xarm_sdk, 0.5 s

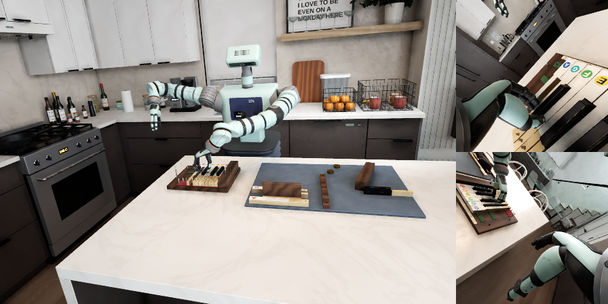R 408 -392 1121, 0 0 -100, 97 25 0, 81, tips 13 -10 103, 20 89 104, 5 90 105. L 581 -91 969, 1 -5 -100, -3 100 -5, 19, tips 13 -22 104, 20 -54 105, 5 -54 105. Base. Camera 1669 388 1450, -90 -30 -33, -29 95 -8
right.set_servo_cartesian([408.0, -391.9, 1121.0, -180.0, 0.0, 104.6])
right.set_gripper_position(850)
right.move_thumb(12.7, -10.3, 103.3)
right.move_index(19.9, 88.9, 104.4)
right.move_middle(5.3, 89.8, 105.2)
left.set_servo_cartesian([580.6, -91.2, 968.9, -177.3, 0.4, -178.3])
left.set_gripper_position(201)
left.move_thumb(13.4, -22.0, 104.3)
left.move_index(20.2, -53.5, 105.5)
left.move_middle(5.2, -53.7, 105.5)
base.move(0.0, 0.0, 0.0)

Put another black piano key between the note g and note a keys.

right.set_servo_cartesian([408.0, -391.9, 1121.2, -180.0, 0.1, 104.6])
right.move_thumb(12.4, -10.4, 102.7)
right.move_index(20.0, 89.0, 104.4)
right.move_middle(5.7, 90.0, 105.0)
left.set_servo_cartesian([579.8, -91.2, 1025.7, -177.2, 0.4, -178.3])
left.set_gripper_position(194)
left.move_thumb(12.5, -24.1, 104.5)
left.move_index(20.2, -54.5, 105.5)
left.move_middle(5.2, -54.7, 105.5)
base.move(0.1, -0.2, 0.0)
